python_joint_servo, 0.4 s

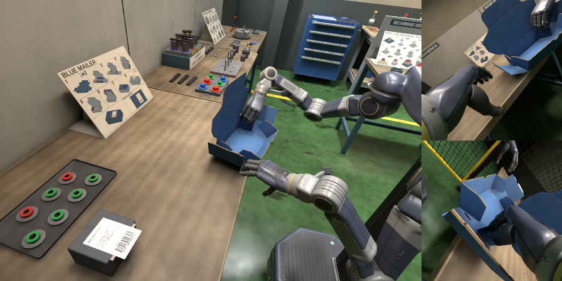R joints 52 59 -47 75 88 -96 -80, 528 -267 899, 24 12 -96, 3 99 13, 0, tips 15 41 124, 19 54 126, 4 53 124, -13 51 121, -28 50 109. L joints 52 24 -46 123 47 -75 -15, 480 139 938, 39 -26 -88, -74 48 -47, 80, tips 15 1 124, 21 -94 125, 4 -94 125, -13 -94 121, -27 -94 107. Torso joints 495. Base. Camera 551 682 1481, 13 -79 -61, -97 -22 8
right.servo_j([0.913, 1.026, -0.829, 1.307, 1.538, -1.676, -1.399])
right.gripper.move(0.000)
right.move_thumb(0.015, 0.041, 0.124)
right.move_index(0.019, 0.054, 0.126)
right.move_middle(0.004, 0.053, 0.124)
right.move_ring(-0.013, 0.051, 0.121)
right.move_little(-0.028, 0.050, 0.109)
left.servo_j([0.909, 0.422, -0.807, 2.148, 0.815, -1.308, -0.263])
left.gripper.move(0.080)
left.move_thumb(0.015, 0.001, 0.124)
left.move_index(0.021, -0.094, 0.125)
left.move_middle(0.004, -0.094, 0.125)
left.move_ring(-0.013, -0.094, 0.121)
left.move_little(-0.027, -0.094, 0.107)
torso.move(0.495)
base.move(0.000, 0.000, 0.000)

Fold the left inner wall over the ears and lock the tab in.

right.servo_j([0.912, 1.024, -0.829, 1.301, 1.538, -1.676, -1.400])
right.move_thumb(0.018, 0.065, 0.113)
right.move_index(0.019, 0.032, 0.115)
right.move_middle(0.005, 0.047, 0.122)
right.move_ring(-0.012, 0.048, 0.119)
right.move_little(-0.027, 0.049, 0.108)
left.servo_j([0.908, 0.424, -0.806, 2.149, 0.815, -1.311, -0.260])
left.move_ring(-0.013, -0.095, 0.121)
left.move_little(-0.028, -0.096, 0.107)
base.move(0.000, 0.001, -0.003)
